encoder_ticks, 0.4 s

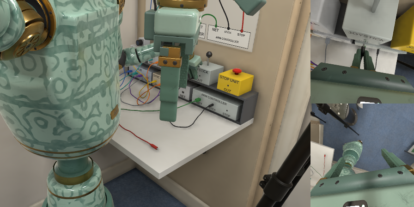R joints 141 64 -118 122 153 -115 92, 349 -298 451, 0 0 -100, 0 -100 0, 110. L joints -11 33 31 112 53 -108 74, 326 587 173, 28 41 -87, 82 -57 0, 11. Torso joints 440. Base. Camera 393 -671 611, -17 89 -43, 98 21 4
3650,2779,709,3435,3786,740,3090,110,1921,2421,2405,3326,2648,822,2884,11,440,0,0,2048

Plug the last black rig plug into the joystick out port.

3650,2780,709,3435,3786,740,3090,110,1933,2432,2405,3304,2650,830,2876,0,440,0,0,2048
